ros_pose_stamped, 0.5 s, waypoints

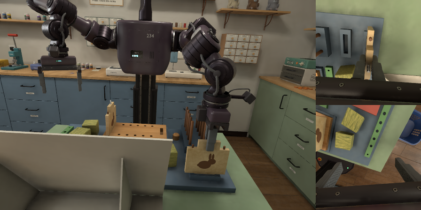R 460 -276 215, 0 0 -100, 44 -90 0, 110. L 677 240 133, 0 0 -100, 100 0 0, 12. Base. Camera 1146 89 409, -94 0 -33, -2 100 5
right_pose: {position: {x: 0.4598, y: -0.2759, z: 0.2153}, orientation: {x: 0.974, y: 0.225, z: 0.000, w: 0.002}}
right_gripper: {position: 0.1100}
left_pose: {position: {x: 0.6772, y: 0.2398, z: 0.1328}, orientation: {x: -0.708, y: -0.706, z: 0.001, w: 0.001}}
left_gripper: {position: 0.0118}
base: {forward: 0.0000, left: 0.0000, turn_left: 0.000}

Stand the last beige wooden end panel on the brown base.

right_pose: {position: {x: 0.4600, y: -0.2761, z: 0.2154}, orientation: {x: 0.995, y: 0.101, z: 0.002, w: -0.002}}
left_pose: {position: {x: 0.6690, y: 0.2355, z: 0.1741}, orientation: {x: -0.727, y: -0.687, z: 0.001, w: 0.002}}
left_gripper: {position: 0.0003}
base: {forward: 0.0000, left: 0.0001, turn_left: 0.000}
